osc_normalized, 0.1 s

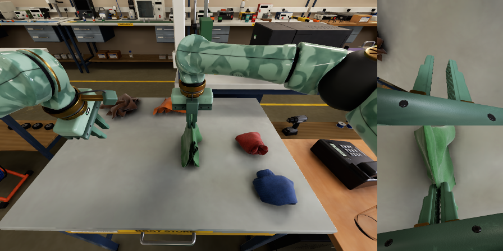R 545 -10 950, 0 0 -100, 0 -100 0, 4. L 490 249 974, 35 0 -94, -94 1 -35, 20. Base. Head 0 43. Camera 197 0 1269, 73 0 -68, 0 -100 0

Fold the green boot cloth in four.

[-0.056, 0.014, 0.039, 0.000, 0.000, 0.000, 0.93, 0.000, 0.000, 0.000, 0.000, 0.000, 0.000, 0.64, 0.000, 0.000, 0.000, 0.000, 0.000]
